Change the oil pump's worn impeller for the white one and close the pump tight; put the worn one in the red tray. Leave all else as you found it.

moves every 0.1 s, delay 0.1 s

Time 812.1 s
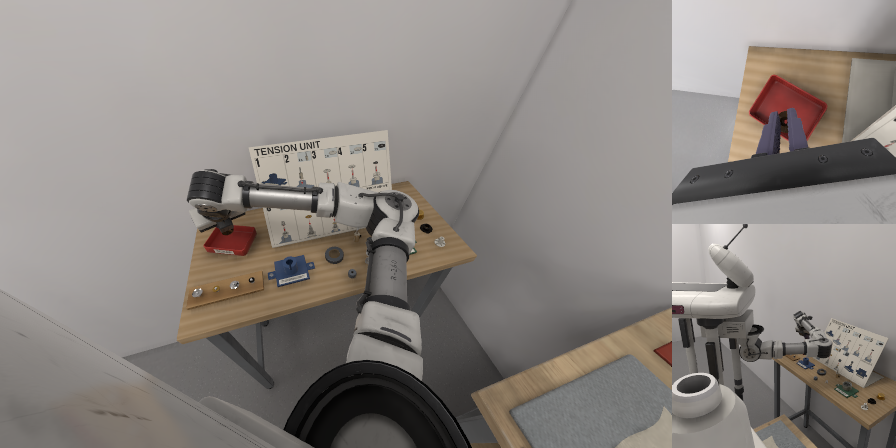C546 R418620366468584543580500560012e526583336 E521545

R499504501
hold
hold
hold
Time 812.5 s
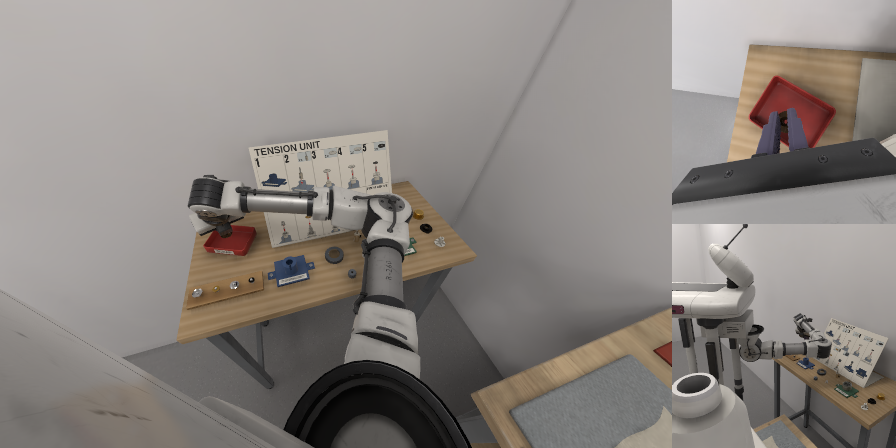C546 R417622367467584543580500560012e526583336 E521545

R497511509
R495523516
R496526512
R499523504
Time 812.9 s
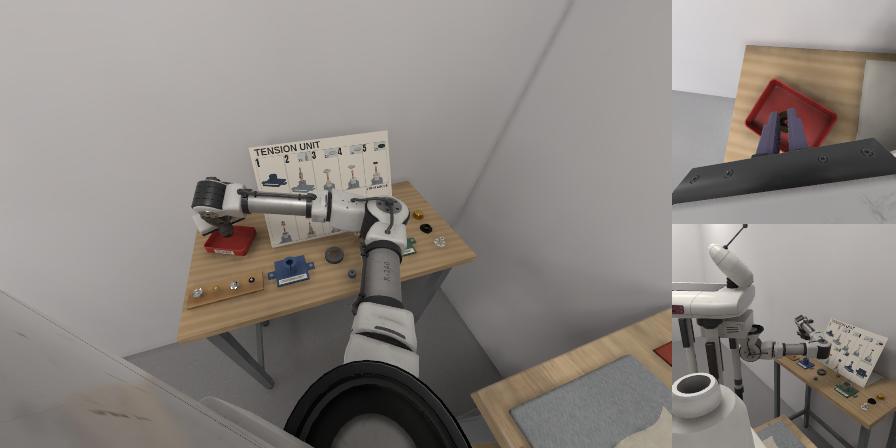C546 R416629371468584543580500560012e524587336 E521545

R501517501501500500500
R500513500
R500507500
hold
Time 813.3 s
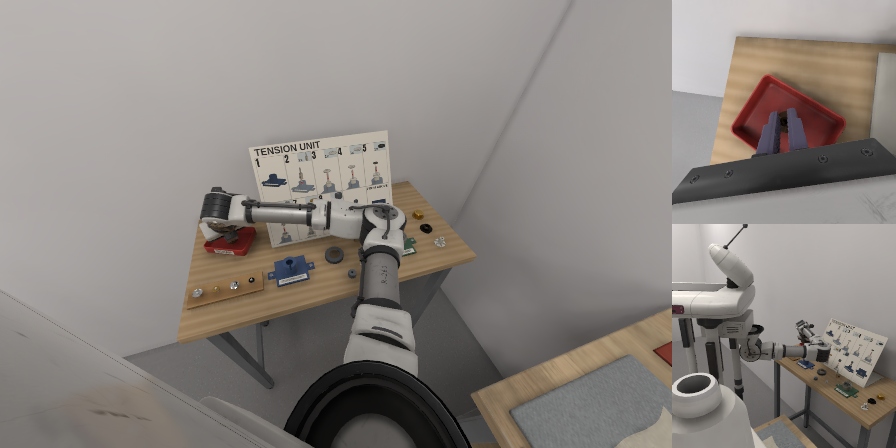C546 R416635371467584544580500560012e524590336 E521545

hold
R500501500500500500518
hold
hold
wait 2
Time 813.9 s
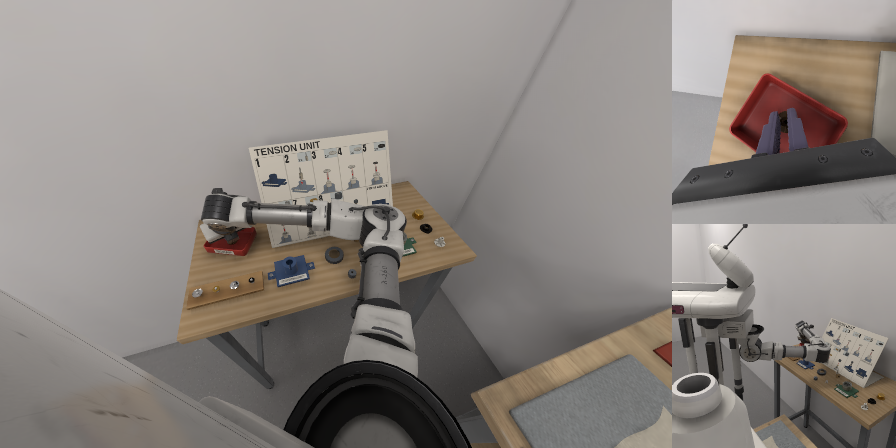C546 R416635371467584544580500560014e525590336 E521545

hold
R500494500
R500486500
R505474497
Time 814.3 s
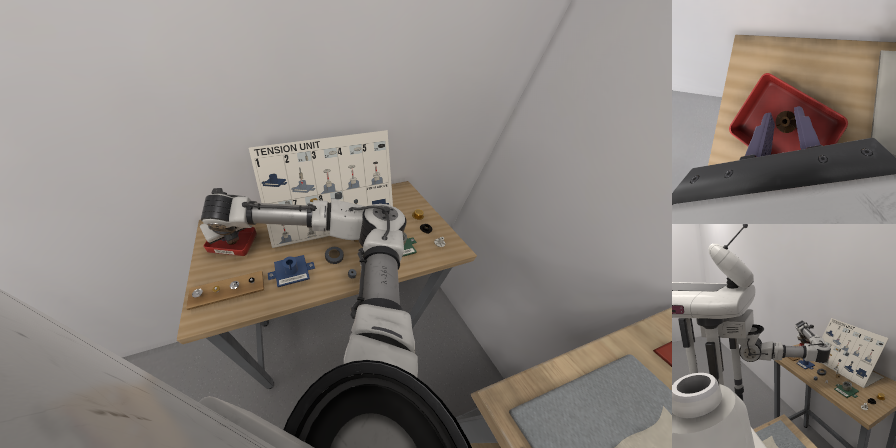C546 R416635371467584544580500560030e525590336 E521545

R514461491500502500500
R526463485500506500500
R539478478500509500500e530485492
R548492476499511500500e537491488
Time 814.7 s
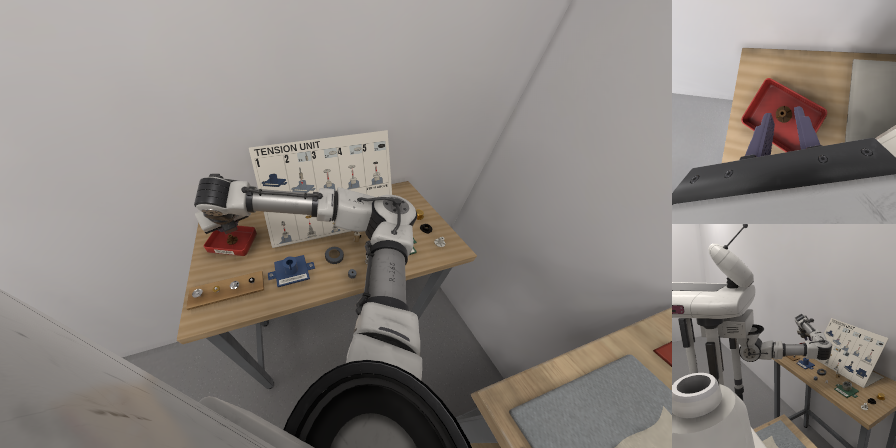C546 R424620367470583546583500555030e533582335 E521545

R552498478499511500500
R554500484500511499500
R556501492500512499500
R557501501499512500500
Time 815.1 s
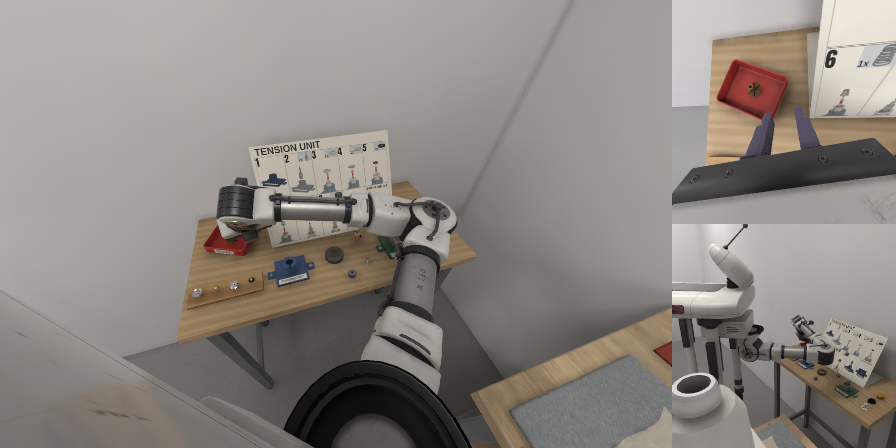C546 R443618359477583550590500543030e547581329 E521545

R557501509499512500500
R557501513500512500500
R556501515500512499500
R556500516500511499500
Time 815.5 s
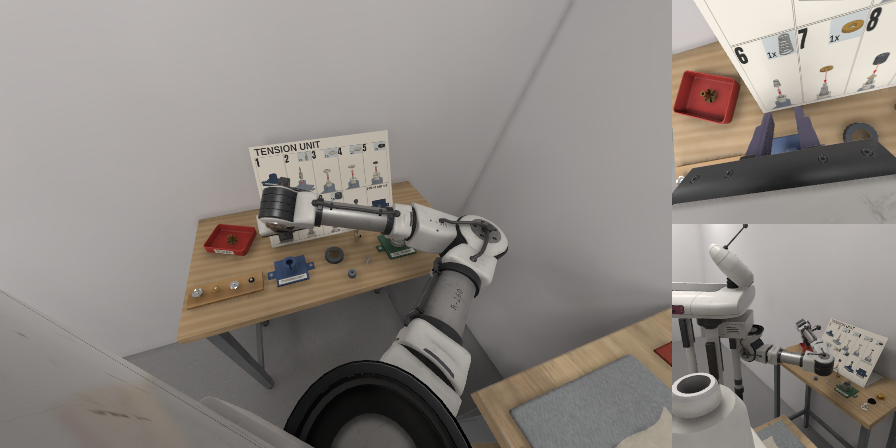C546 R471619362487584553597500524030e568584314 E521545

R556500516500511500500e529501468
R556500516500511500500e528499467
R555500516500511500500
R555500515500511500500
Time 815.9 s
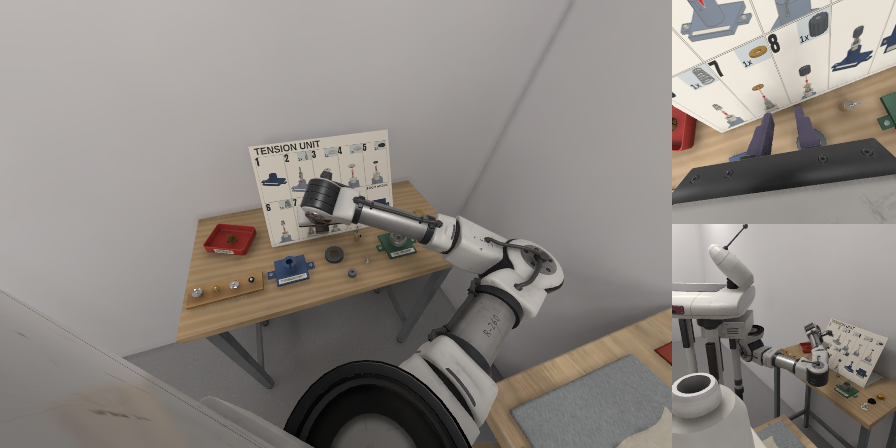C546 R492618368494584555600500510030e578583303 E521545

R555500515500511500500
R555499516500511499500
R555499516500511499500
R555500515500511500500
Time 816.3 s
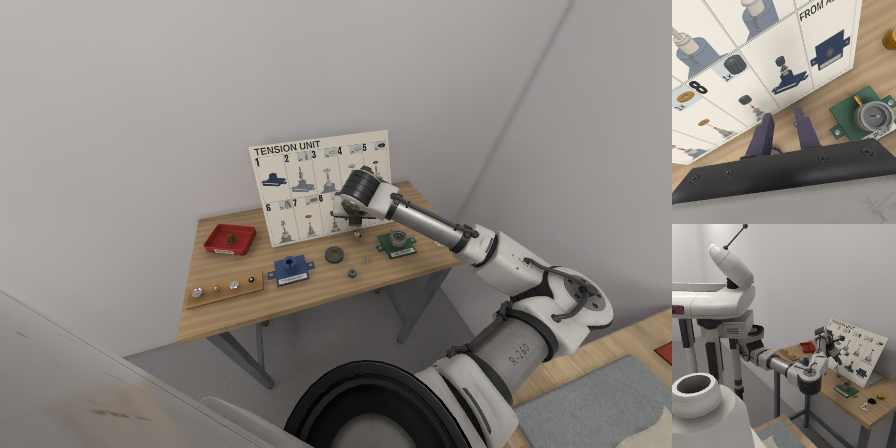C546 R516618375504584555600500494030e586585291 E521545

R555500515500511500500
R556500514500512500500
R556500512500512500500
R556499507500512499500e507496483
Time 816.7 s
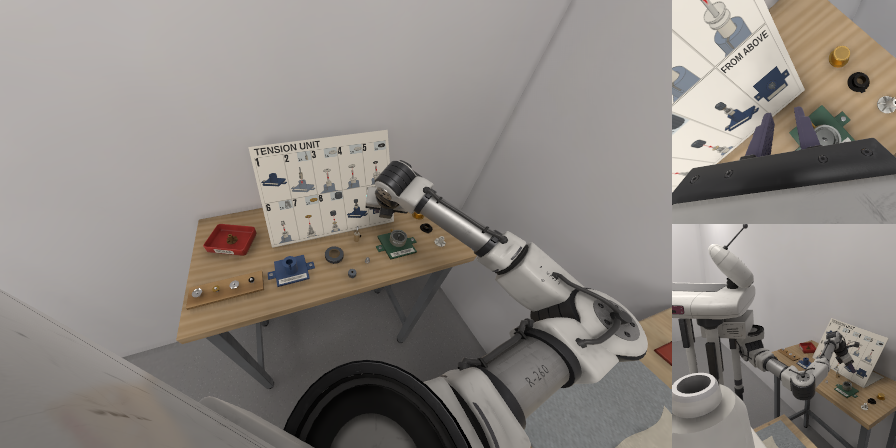C546 R540618382512584553597500477030e590586283 E521545

R556499500501512499500e507497480
R555499490501512500500e508501474
R553500479500511500500e509503467
R546505474500510499500e508504466
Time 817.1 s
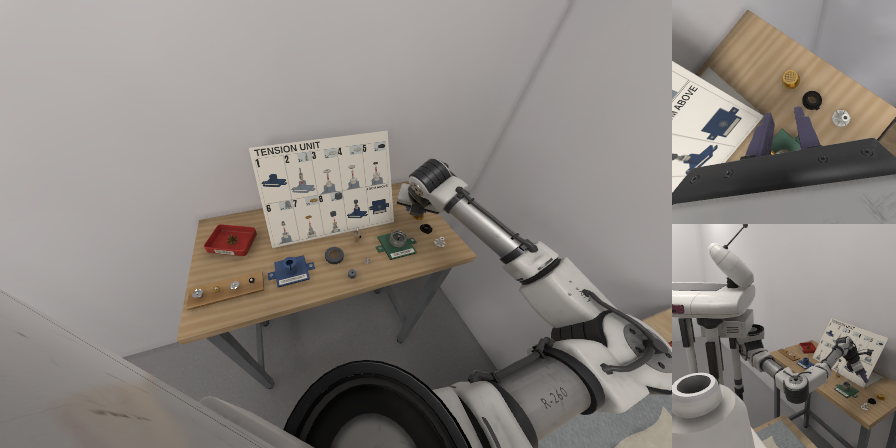C546 R565619382522584550592500460030e593586273 E521545

R538513475500509499500e506508468
R529522481500507500500e503513475
R520529487500505500500e501516481
R511525492
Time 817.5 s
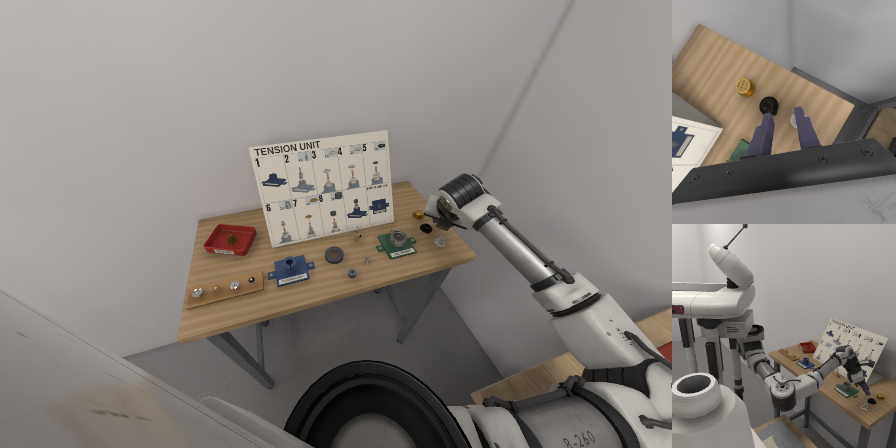C546 R582623371529583547586500448030e596589260 E521545

R504512497
R501502500
hold
hold
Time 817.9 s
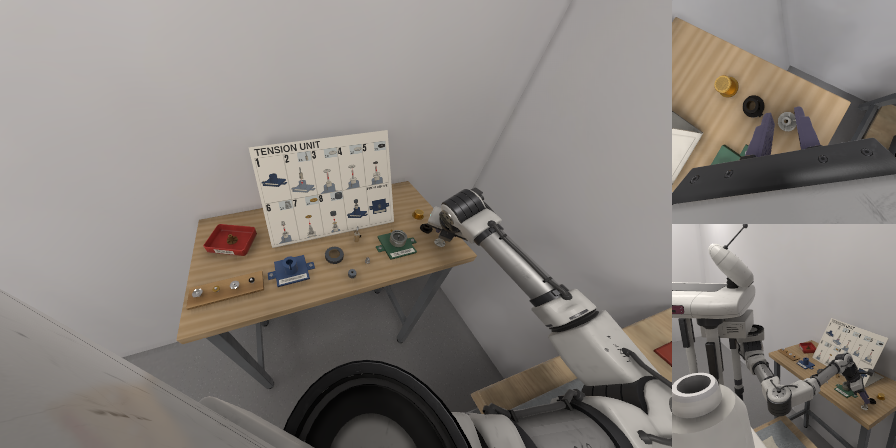C546 R585630369530583546584500446030e596593257 E521545

hold
R500507501
R500513502
R500514502
R500510501
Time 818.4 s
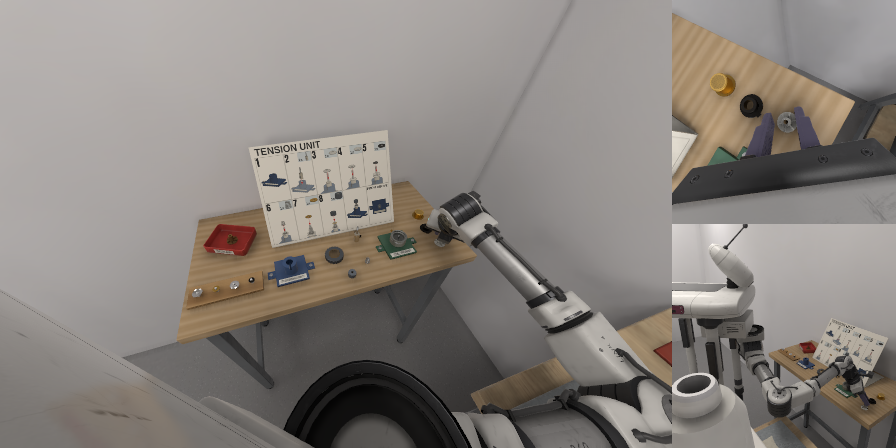C546 R585634370530584546584500446030e595595257 E521545

R500506500
hold
hold
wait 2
R499500500500501500470
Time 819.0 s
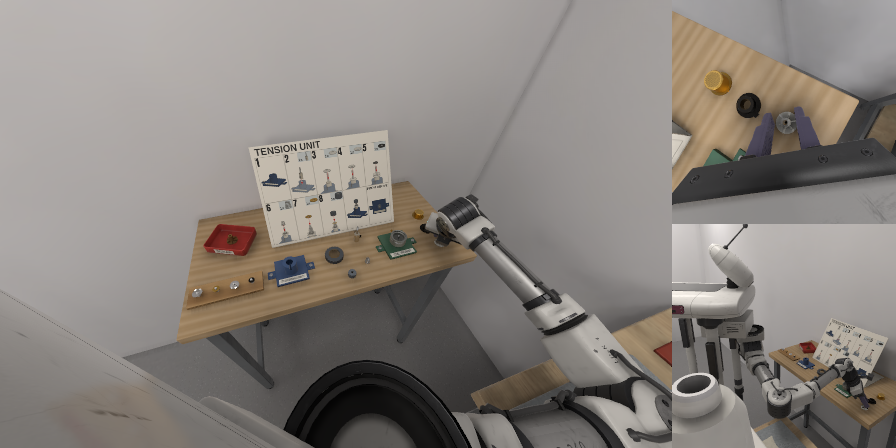C546 R585636370530584546584500446030e595596257 E521545

hold
R500500500
hold
hold
